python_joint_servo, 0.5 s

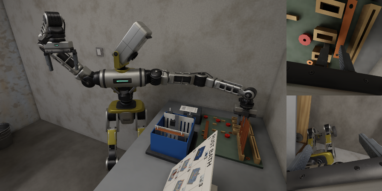R joints -9 138 49 92 -37 111 -141, 313 -255 434, 0 0 -100, 0 -100 0, 110. L joints 58 85 -65 42 -87 84 -72, 284 729 43, 0 0 -100, 48 88 0, 23. Torso joints 343. Base. Camera 1070 90 601, -92 4 -39, 5 100 -2
right.servo_j([-0.164, 2.410, 0.852, 1.603, -0.641, 1.944, -2.465])
right.gripper.move(0.110)
left.servo_j([1.020, 1.484, -1.128, 0.734, -1.523, 1.469, -1.259])
left.gripper.move(0.023)
torso.move(0.343)
base.move(0.000, 0.000, 0.000)

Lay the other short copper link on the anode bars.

right.servo_j([-0.165, 2.413, 0.853, 1.602, -0.640, 1.943, -2.465])
left.servo_j([0.973, 1.464, -1.147, 0.711, -1.479, 1.417, -1.270])
